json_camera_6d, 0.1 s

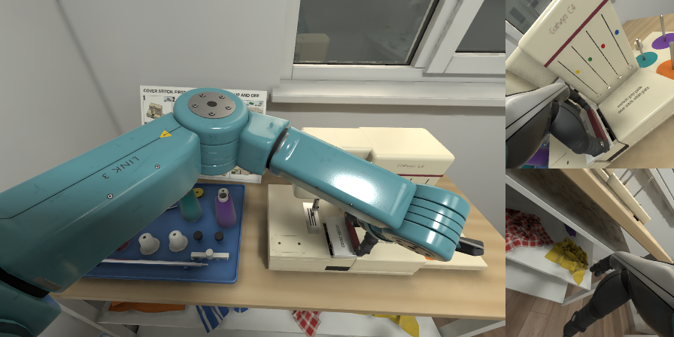R 432 474 452, 0 75 67, 38 -62 69, 96, tips 15 -12 123, 21 106 124, 4 106 125. L 216 136 455, 0 75 67, -4 67 -75, 43, tips 15 -7 125, 15 -85 125, 6 -45 63. Base. Head 22 42. Camera 1333, 0 -75 -67
{"right": {"position": [0.432, 0.474, 0.452], "rotation": [-0.927, -0.250, 0.280, 0.375, -0.618, 0.691], "gripper": 0.096, "thumb": [0.015, -0.012, 0.123], "index": [0.021, 0.106, 0.124], "middle": [0.004, 0.106, 0.125]}, "left": {"position": [0.216, 0.136, 0.455], "rotation": [0.999, 0.030, -0.028, -0.040, 0.666, -0.745], "gripper": 0.043, "thumb": [0.015, -0.007, 0.125], "index": [0.015, -0.085, 0.125], "middle": [0.006, -0.045, 0.063]}, "base": [0.000, 0.000, 0.000], "head": [0.386, 0.730]}

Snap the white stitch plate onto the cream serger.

{"right": {"position": [0.431, 0.474, 0.452], "rotation": [-0.927, -0.250, 0.280, 0.375, -0.618, 0.691], "gripper": 0.096, "thumb": [0.015, -0.012, 0.123], "index": [0.021, 0.106, 0.124], "middle": [0.004, 0.106, 0.125]}, "left": {"position": [0.217, 0.136, 0.462], "rotation": [0.999, 0.030, -0.015, -0.032, 0.666, -0.746], "gripper": 0.028, "thumb": [0.018, -0.042, 0.119], "index": [0.018, -0.052, 0.119], "middle": [0.006, -0.045, 0.063]}, "base": [0.000, 0.000, 0.000], "head": [0.385, 0.730]}
